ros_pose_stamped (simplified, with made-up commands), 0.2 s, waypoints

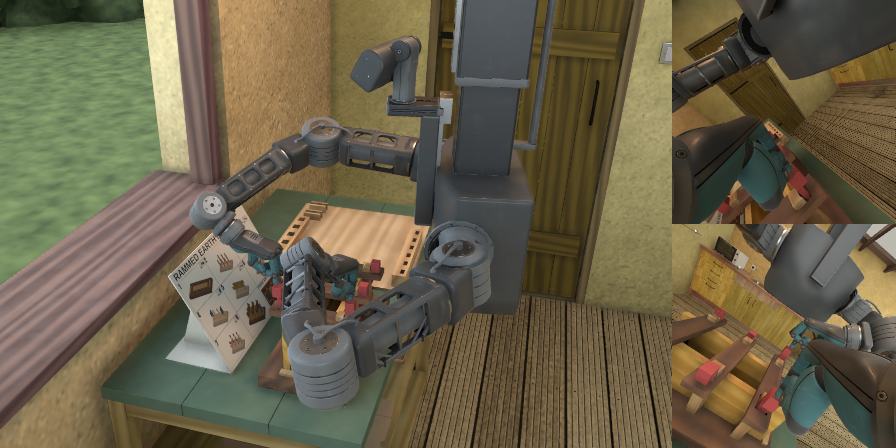R 436 -19 243, -24 4 -97, -95 19 24, 0, tips 21 44 80, 17 47 124, 6 43 75, -10 40 67. L 258 22 239, -11 -22 -97, 43 87 -25, 0, tips 21 -44 80, 17 -48 125, 6 -43 75, -10 -40 66. Base. Camera 145 1328 1104, 10 -88 -46, -99 -11 0
right_pose: {position: {x: 0.4360, y: -0.0192, z: 0.2426}, orientation: {x: 0.630, y: -0.767, z: -0.093, w: 0.080}}
right_gripper: {position: 0.0000}
right_thumb: {thumb_x: 0.0208, thumb_y: 0.0438, thumb_z: 0.0803}
right_index: {index_x: 0.0174, index_y: 0.0470, index_z: 0.1243}
right_middle: {middle_x: 0.0061, middle_y: 0.0431, middle_z: 0.0748}
right_ring: {ring_x: -0.0099, ring_y: 0.0402, ring_z: 0.0666}
left_pose: {position: {x: 0.2585, y: 0.0217, z: 0.2388}, orientation: {x: -0.228, y: -0.966, z: 0.122, w: 0.030}}
left_gripper: {position: 0.0000}
left_thumb: {thumb_x: 0.0211, thumb_y: -0.0443, thumb_z: 0.0804}
left_index: {index_x: 0.0171, index_y: -0.0482, index_z: 0.1247}
left_middle: {middle_x: 0.0062, middle_y: -0.0434, middle_z: 0.0746}
left_ring: {ring_x: -0.0100, ring_y: -0.0401, ring_z: 0.0658}
base: {forward: 0.0000, left: 0.0000, turn_left: 0.000}

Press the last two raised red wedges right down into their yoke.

right_pose: {position: {x: 0.4355, y: -0.0203, z: 0.2340}, orientation: {x: 0.630, y: -0.767, z: -0.092, w: 0.080}}
right_thumb: {thumb_x: 0.0208, thumb_y: 0.0439, thumb_z: 0.0803}
right_index: {index_x: 0.0172, index_y: 0.0477, index_z: 0.1253}
right_middle: {middle_x: 0.0061, middle_y: 0.0431, middle_z: 0.0747}
right_ring: {ring_x: -0.0099, ring_y: 0.0402, ring_z: 0.0665}
left_pose: {position: {x: 0.2578, y: 0.0223, z: 0.2308}, orientation: {x: -0.224, y: -0.967, z: 0.122, w: 0.029}}
left_thumb: {thumb_x: 0.0209, thumb_y: -0.0443, thumb_z: 0.0799}
left_index: {index_x: 0.0171, index_y: -0.0481, index_z: 0.1248}
left_middle: {middle_x: 0.0061, middle_y: -0.0430, middle_z: 0.0743}
left_ring: {ring_x: -0.0100, ring_y: -0.0400, ring_z: 0.0657}
